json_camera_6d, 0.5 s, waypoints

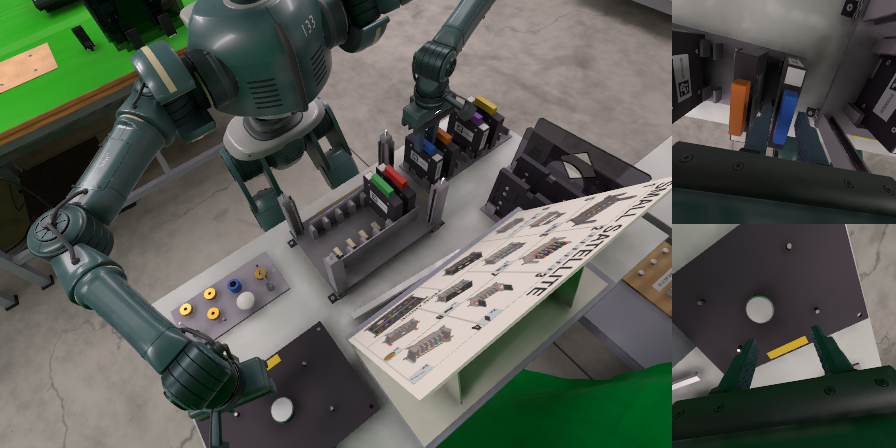R -143 290 610, 11 53 84, -93 34 -9, 62. L 208 -192 854, 11 53 84, -81 54 -23, 28. Base. Camera 763, -11 -53 -84
{"right": {"position": [-0.143, 0.290, 0.610], "rotation": [0.338, 0.778, -0.530, -0.935, 0.344, -0.091], "gripper": 0.062}, "left": {"position": [0.208, -0.192, 0.854], "rotation": [0.575, 0.658, -0.487, -0.810, 0.540, -0.227], "gripper": 0.028}, "base": [0.000, 0.000, 0.000]}

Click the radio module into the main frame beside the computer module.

{"right": {"position": [-0.143, 0.290, 0.610], "rotation": [0.338, 0.775, -0.534, -0.934, 0.345, -0.092], "gripper": 0.062}, "left": {"position": [0.208, -0.192, 0.853], "rotation": [0.577, 0.656, -0.486, -0.809, 0.542, -0.229], "gripper": 0.001}, "base": [0.000, 0.000, 0.000]}
